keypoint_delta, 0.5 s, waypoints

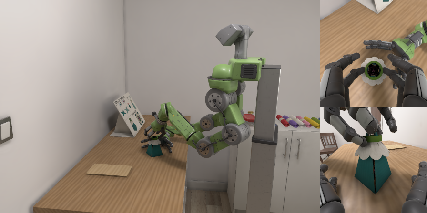R -26 621 1554, -39 13 -91, -92 0 39, 126, tips 18 -100 127, 18 102 130, -18 97 133, -18 -95 134. L -41 541 1542, -32 79 53, 86 0 51, 64, tips 18 40 147, 18 -40 147, -18 -27 144, -18 29 144. Base. Camera 657, 0 22 97, 100 0 0

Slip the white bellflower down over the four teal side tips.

R529494571501500500501500499t500500500i500500500m500503498r500495497 L500500500504500503496500498t500500500i500500500m500489502r500509502 B500500500
